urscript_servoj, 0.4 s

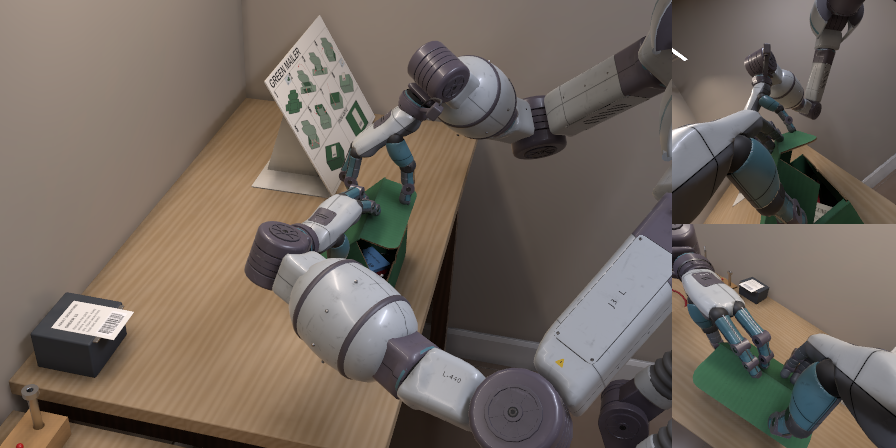R joints 60 27 -41 126 33 -105 53, 597 -31 184, -15 9 -99, 99 10 -14, 61, tips 22 17 153, 30 99 155, 6 99 155. L joints 59 41 -40 93 124 -75 -76, 617 87 152, -15 -59 -79, 17 78 -61, 113, tips 21 6 153, 31 -129 153, 5 -125 154. Torso joints 480. Base. Camera 326 1342 1028, 21 -81 -54, -97 -26 1
servoj([1.0483, 0.4773, -0.7206, 2.1966, 0.5704, -1.8371, 0.9249]) # right
rq_move(124) # right
set_thumb([0.022, 0.017, 0.153]) # right
set_index([0.030, 0.099, 0.155]) # right
set_middle([0.006, 0.099, 0.155]) # right
servoj([1.0218, 0.7201, -0.6932, 1.6308, 2.1596, -1.3014, -1.3243]) # left
rq_move(13) # left
set_thumb([0.021, 0.006, 0.153]) # left
set_index([0.031, -0.129, 0.153]) # left
set_middle([0.005, -0.125, 0.154]) # left
set_torso([0.480])
set_base([0.000, 0.000, 0.0000])

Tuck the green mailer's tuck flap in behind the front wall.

servoj([1.0437, 0.4796, -0.7219, 2.1999, 0.5636, -1.8297, 0.9242]) # right
rq_move(126) # right
set_middle([0.006, 0.098, 0.155]) # right
servoj([1.0480, 0.7329, -0.6931, 1.6286, 2.1470, -1.3066, -1.2876]) # left
rq_move(39) # left
set_thumb([0.021, -0.001, 0.153]) # left
set_index([0.030, -0.124, 0.155]) # left
set_middle([0.005, -0.118, 0.154]) # left
